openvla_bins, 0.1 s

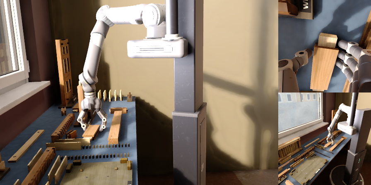R -255 195 1551, 7 98 21, 100 -8 3, 67, tips 0 -46 176, 30 44 178, 0 44 178, -30 44 178. Base. Camera 529, -4 -98 -21

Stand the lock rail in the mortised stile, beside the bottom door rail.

128 128 128 128 128 128 109 128 131 128 128 124 128 128 125 128 128 125 128 128 128 128
